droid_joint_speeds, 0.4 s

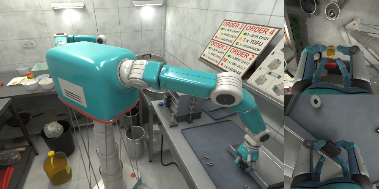R joints 41 89 -108 63 141 -37 -94, 228 -735 39, -2 0 -100, 65 76 -1, 38, tips 0 -27 122, 20 0 122, 0 24 122, -23 0 123. L joints 58 80 -54 126 -89 89 -17, 359 324 275, 0 0 -100, 24 -97 0, 40, tips 0 26 123, 26 0 123, 0 -27 123, -27 0 123. Torso joints 608. Base. Camera -446 -636 746, 69 51 -52, 58 -81 -2

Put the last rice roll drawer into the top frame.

[0.36, 0.33, -0.12, 0.57, -0.51, 0.02, 0.53, 0.82, 0.000, 0.018, -0.016, -0.018, 0.000, -0.026, 0.000, -0.018, -0.026, 0.020, 0.000, -0.029, 0.00, 0.00, 0.00, 0.00, 0.00, 0.00, 0.00, 0.69, 0.000, 0.000, 0.000, 0.000, 0.000, 0.000, 0.000, 0.000, 0.000, 0.000, 0.000, 0.000, 0.000, 0.000, 0.000, 0.000]
